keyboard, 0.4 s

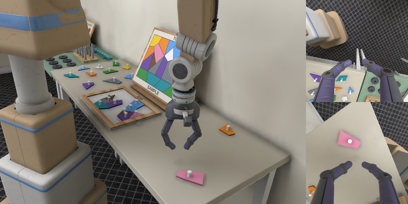R 87 453 623, 0 100 0, -100 0 -2, 23, tips 0 -20 146, 0 20 146. L -649 356 1247, 0 100 0, -74 0 67, 25, tips 0 21 146, 0 -21 146. Base. Camera 528, 1 45 89, 100 -2 0

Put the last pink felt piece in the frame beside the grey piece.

R> d25 f12 s44 e2 x1
